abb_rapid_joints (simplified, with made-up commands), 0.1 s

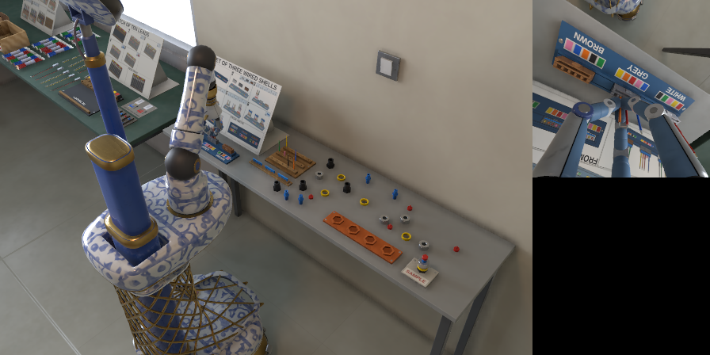R joints -25 40 20 101 -19 43 -35, 427 305 847, 0 0 -100, 1 100 0, 0, tips 0 -8 146, 5 3 146, -8 3 146. Torso joints 516. Base. Camera -623 -1099 2099, 52 55 -66, 70 -72 -4
MoveAbsJ [-25.0,39.9,19.8,100.6,-18.8,42.9,-34.8], v10, fine, tool0;
g_MoveTo 0.0;
Set_thumb [0.0,-8.1,145.7];
Set_index [4.9,2.6,146.2];
Set_middle [-7.5,3.5,145.8];
Set_torso [516.0];
Set_base [0.0,0.0,0.0];

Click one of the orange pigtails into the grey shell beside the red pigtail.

MoveAbsJ [-25.2,40.9,19.4,100.6,-19.3,42.0,-34.5], v40, fine, tool0;
Set_thumb [-1.0,-1.7,142.7];
Set_index [-0.5,-0.3,143.1];
Set_middle [-0.2,-1.5,140.8];
